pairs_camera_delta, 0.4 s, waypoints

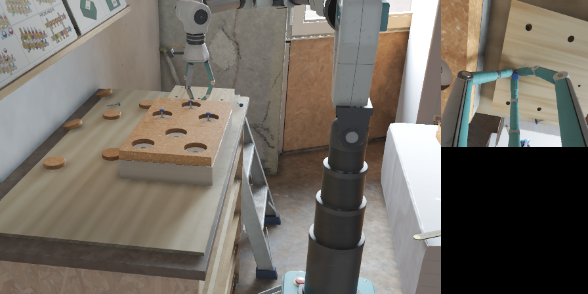R -81 -147 1804, -1 90 43, 41 -38 83, 9, tips 0 -11 198, 10 6 198, -9 5 198. Base. Camera 690, 1 -90 -43

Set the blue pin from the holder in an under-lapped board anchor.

position x=-5 y=-3 z=+7 grip=-9 thumb thumb_x=+0 thumb_y=+5 thumb_z=+0 index index_x=-6 index_y=-3 index_z=-1 middle middle_x=+5 middle_y=-3 middle_z=-1 | base forward=+0 left=+0 turn_left=+0.0
